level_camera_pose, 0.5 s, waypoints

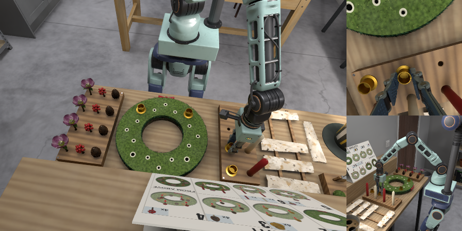R 274 685 329, 0 100 1, 11 -1 99, 29. Base. Camera 716, 6 83 55, 100 -7 0
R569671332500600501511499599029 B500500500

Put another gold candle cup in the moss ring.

R569671332500600500511499599023
